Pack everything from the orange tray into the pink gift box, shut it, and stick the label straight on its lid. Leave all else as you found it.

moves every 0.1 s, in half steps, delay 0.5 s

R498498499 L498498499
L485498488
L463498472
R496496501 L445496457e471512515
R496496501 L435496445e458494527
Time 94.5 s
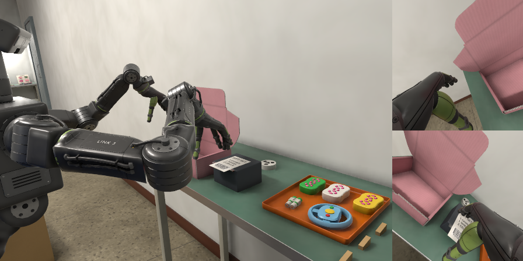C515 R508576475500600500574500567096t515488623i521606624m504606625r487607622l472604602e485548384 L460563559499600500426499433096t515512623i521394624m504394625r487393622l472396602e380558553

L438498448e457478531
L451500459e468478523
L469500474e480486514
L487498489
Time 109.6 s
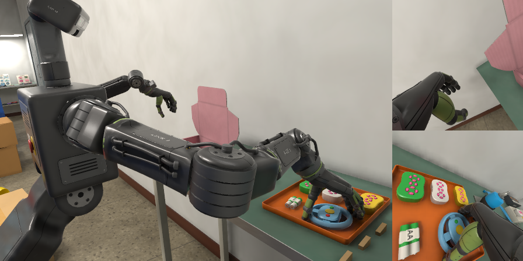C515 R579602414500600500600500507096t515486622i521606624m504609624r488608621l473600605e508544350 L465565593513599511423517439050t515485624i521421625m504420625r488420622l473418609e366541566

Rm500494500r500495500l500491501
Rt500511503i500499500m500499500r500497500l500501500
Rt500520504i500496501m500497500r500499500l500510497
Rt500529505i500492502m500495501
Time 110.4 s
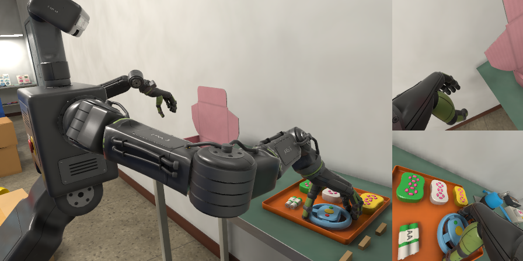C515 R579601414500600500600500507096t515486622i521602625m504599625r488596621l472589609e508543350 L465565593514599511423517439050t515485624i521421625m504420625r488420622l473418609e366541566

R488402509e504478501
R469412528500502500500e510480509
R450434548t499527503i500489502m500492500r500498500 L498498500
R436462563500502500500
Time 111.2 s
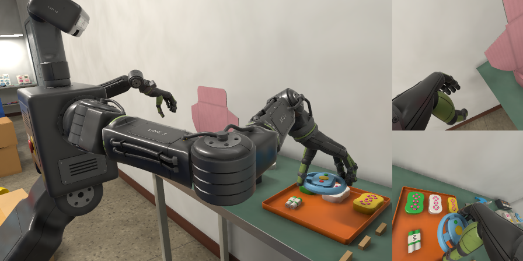C515 R576580417500600501600500507096t515489623i521602626m504599625r487595622l472597606e509538350 L465565593514599511423517439050t515485624i521421625m504420625r488420622l473418609e366541566

R426500573500504502500
R428498574
R428498574500502500500e528502584
R425498575500504500500e527480586
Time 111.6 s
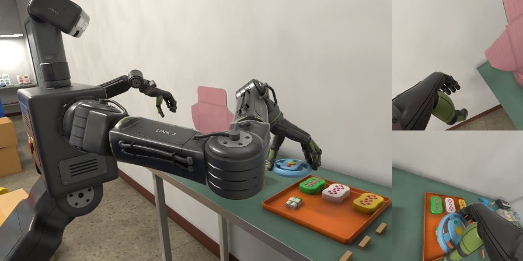C515 R559575434500600500600500504096t514489623i521602625m504599625r487596622l472597606e514540358 L465565593514599511423517439050t515485624i521421625m504420625r488420622l473418609e366542566

R426498573500504500500e524462592
R426498573e519454595
R428498574500504502500t501527504i499489502r501497500e512450599
R433498577e502448607
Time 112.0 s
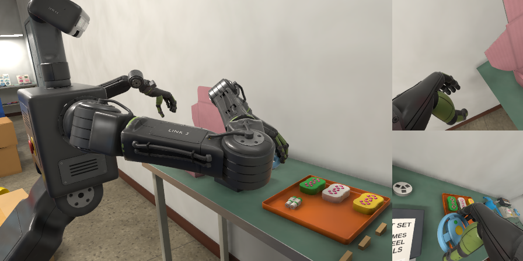C515 R545575448500600500600500501096t514489623i521602625m504599625r487596622l472597606e521545373 L465565593513599511423517439050t515485624i521421625m504420625r488420622l473418609e366542566

R436498582500504500500e491440611
R442500583500504500500e481440609
R447498586502504500500e469442608
R455500590502504500500e464466603
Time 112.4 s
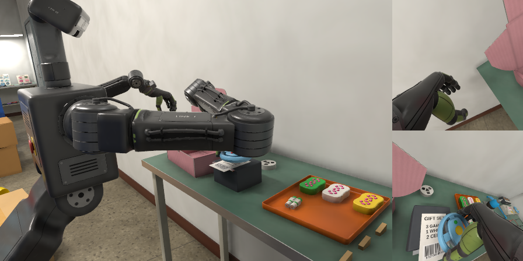C515 R527575467500600500600500499096t514489623i521602625m504599625r487596622l472597606e527538393 L465565593513599511423517439050t515485624i521421625m504420625r488420622l473418609e366542566

R458502593e461496598
R460502593502502500500e453502596
R462502594502504500500
R462502594
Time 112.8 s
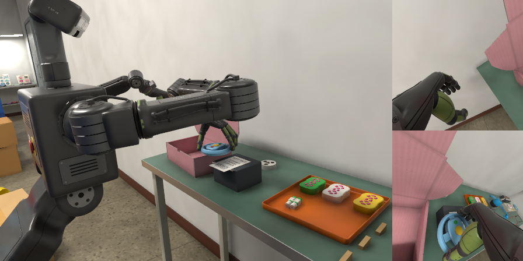C515 R513575486500600500600500495096t515488623i521601626m504599625r488595622l472597606e525525417 L465565593514599511423517439050t515485624i521421625m504420625r488420622l473418609e366542566

R460502593500502500500
R461502592500504500500
R463502588502504500500
R471502573
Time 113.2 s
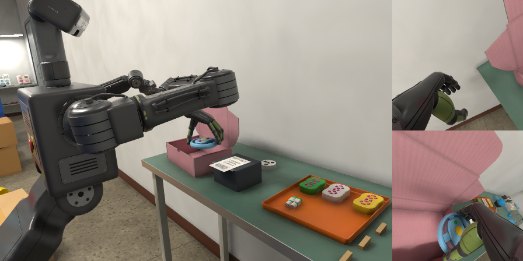C515 R505576504500600500600500493096t515488623i521601626m504599625r488595622l472597606e516521439 L465565593514599511423517439050t515485624i521421625m504420625r488420622l473418609e366541566

R477500554e439502543
R488500526
R497498505
hold
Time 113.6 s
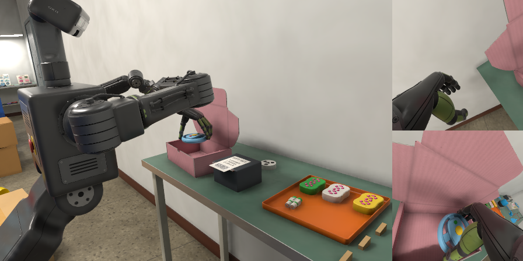C515 R496577528500600499599500490096t515488623i521601626m504599625r488595622l472597606e501524458 L465565593514599511423517439050t515485624i521421625m504420625r488420622l473418609e366541566

R501496496500502500500
hold
hold
hold
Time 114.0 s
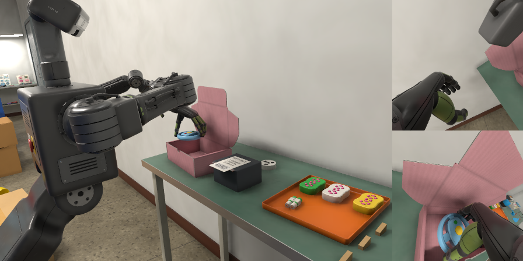C515 R491578538500600500599500489096t515488623i521601626m504599625r488595622l472597606e489524467 L465565593514599511423517439050t515485624i521421625m504420625r488420622l473418609e366541566

hold
R501498496
R501498494
Rt502527504i498489502m501492500r500498500
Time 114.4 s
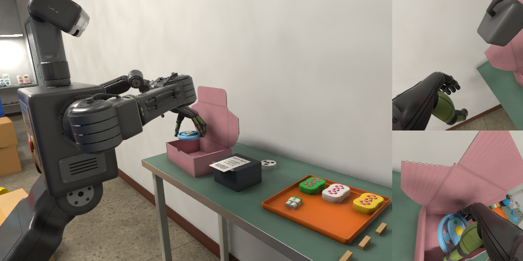C515 R492578538500600500599500488096t515488623i521601626m504599625r488595622l472597606e489525468 L465565593514599511423517439050t515485624i521421625m504420625r488420622l473418609e366541566

hold
hold
R500520498
R500544498
R500554498e497544503
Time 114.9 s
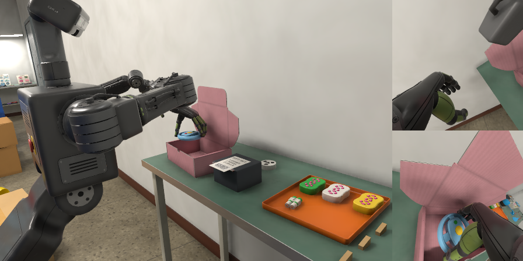C515 R492578538500600500599500488096t515488623i521601626m504599625r488595622l472597606e489525467 L465565593514599510423517439050t515485624i521421625m504420625r488420622l473418609e366541566

R500556498t499527504r501499500e495550503
R498556498e494542501
R498554498502500498500e494540501
R500550498e492544500
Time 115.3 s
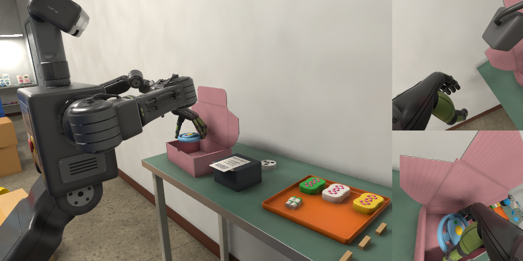C515 R492581538500600500599500488096t516488623i521601626m504599625r487595622l472597606e489526467 L465565593514599511423517439050t515485624i521421625m504420625r488420622l473418609e366541566

R500544498
R498522498
R499506496
hold
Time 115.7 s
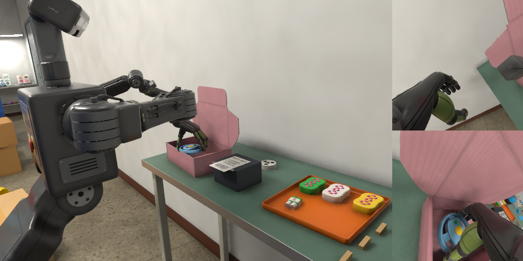C515 R492594538500600500599500488096t515488623i521601626m504599625r488595621l472597606e489535468 L465565593514599511423517439050t515485624i521421625m504420625r488420622l473418609e366541566

hold
Rt500513503i499495501m500496500r500499500
Rt500501500i500501500m500500501r500500501
Rt500498499i500502499m500502500r500502500l500502499
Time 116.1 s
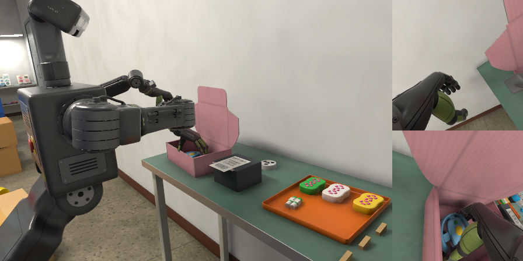C515 R492601539501600501599499488096t515488623i521601625m504599625r488595621l472597606e488542468 L465565593514599511423517439050t515485624i521421625m504420625r488420622l473418609e366541566

Rt500497499i500505498m500504500r500505500l500503498
Rt500494498i500506497m500510498r500514498l500507496
Rt500496498i500512494l500508495
Rt500500499i500513494
Rt500503501m500501500l500504498
Rt502503501i501502499
Rt501502501i501499500
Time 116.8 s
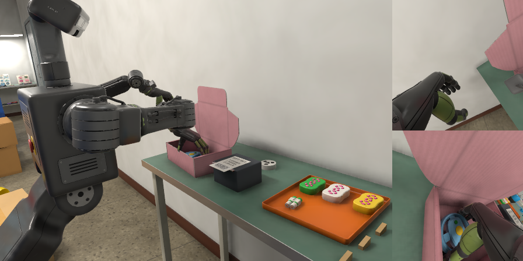C515 R492602539501600501599499488096t515485622i521603625m504601625r488598622l472598605e488542468 L465565593514599510423517439050t515485624i521421625m504420625r488420622l473418609e366541566

hold
Rt499500500
R500498498l499501499
hold
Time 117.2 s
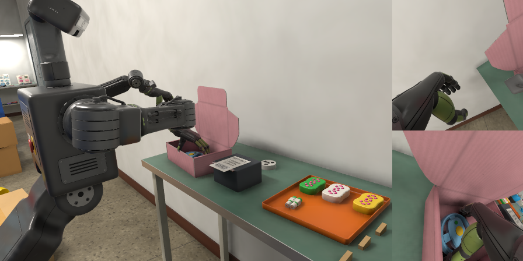C515 R492602538500600500599500488096t515483620i520611622m504610624r488610620l472607600e488542468 L465565593514599510423517439050t515485624i521421625m504420625r488420622l473418609e366541566

Rl499500500
R498484498l500501499
R498458498
R501432496
R501418496l500501499
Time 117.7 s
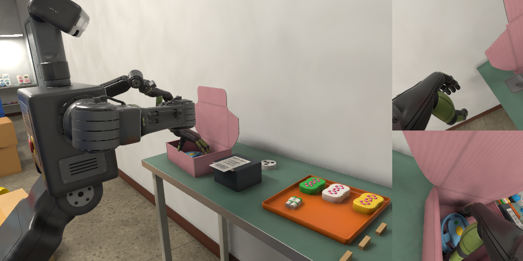C515 R492602539500600500599500488096t515485621i521606624m504609624r488610620l472607601e488542468 L465565593514599511423517439050t515485624i521421625m504420625r488420622l473418609e366541566

R498420498
R498436498
R498458498l499502499
hold
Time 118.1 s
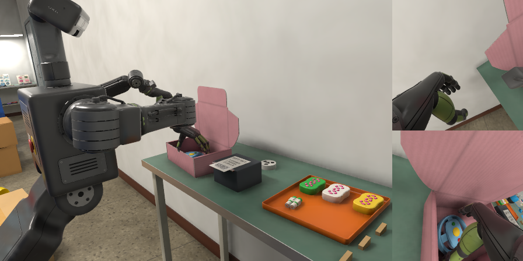C515 R492598539500600501599500488096t515485621i521606624m504609624r488610620l472604602e488540468 L465565593514599510423517439050t515485624i521421625m504420625r488420622l473418609e366541566

hold
R499498496l500503498
Rl500504498
hold
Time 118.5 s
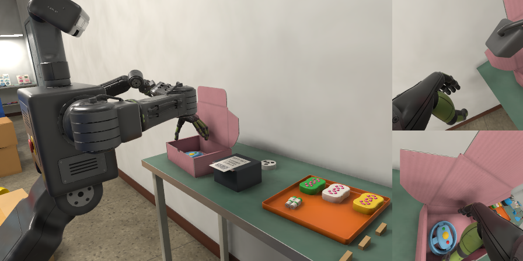C515 R492581539500600501599500488096t515485621i521606624m504609624r488610620l473602603e490532467 L465565593514599511423517439050t515485624i521421625m504420625r488420622l473418609e366541566

Rl499503498
Rt500501501i501503499m501500500r500492502l499500500
Rt500502501i502501499m502499500r500466498l501480507
Rt500503501i502500500m502498501r501438475l505446500
Ri502498501m502497501r502441451l508435472
